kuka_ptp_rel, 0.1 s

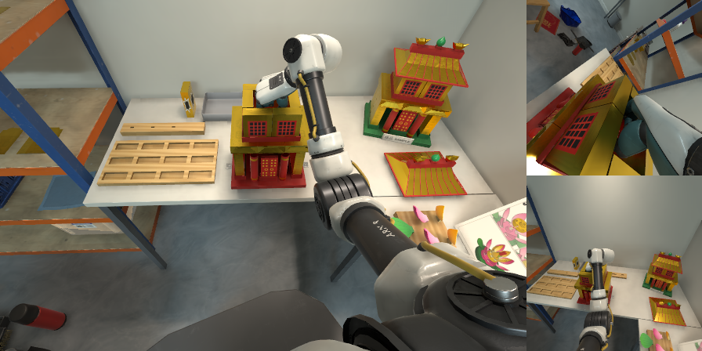R joints 46 15 86 43 -100 -66, 610 -262 233, 29 -13 -95, 32 95 -3, 10, tips 15 29 124, 15 63 125, 7 45 63, -10 43 56, -22 42 51. Torso joints 339. Base. Camera 84 -31 692, 56 -23 -79, -36 -93 1

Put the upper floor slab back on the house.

GRIP(0.0)
